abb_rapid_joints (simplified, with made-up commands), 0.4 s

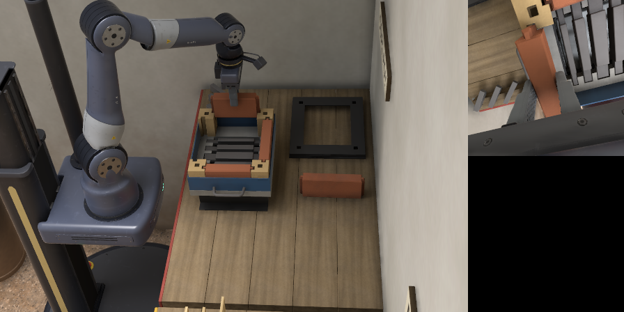R joints -37 19 90 0 71 36, 382 242 217, 0 1 -100, 1 -100 -1, 28. Torso joints 410. Base. Camera 642 -1259 1465, -13 71 -69, 99 11 -8
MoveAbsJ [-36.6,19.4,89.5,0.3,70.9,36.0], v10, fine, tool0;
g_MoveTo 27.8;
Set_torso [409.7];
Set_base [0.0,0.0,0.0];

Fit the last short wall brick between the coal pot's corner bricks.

MoveAbsJ [-36.7,20.7,91.4,0.4,67.7,36.0], v50, fine, tool0;
g_MoveTo 0.0;
Set_base [0.0,0.1,0.0];
